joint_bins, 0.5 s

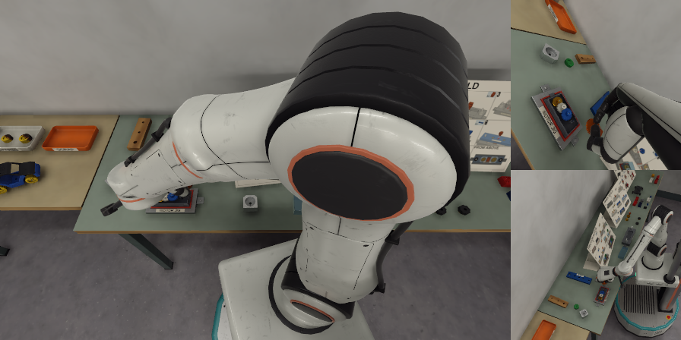R joints -50 2 135 -74 49 75, 430 229 877, 2 -29 -96, 100 6 0, 0, tips 24 52 155, 26 78 157, 10 64 89, -14 61 80, -32 59 72. Torso joints 469. Camera 8 138 1523, 53 -16 -83, -28 -96 0

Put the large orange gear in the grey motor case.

126 148 125 107 100 142 0 128 128 128 128 128 128 128 128 128 128 128 128 128 128 128 128
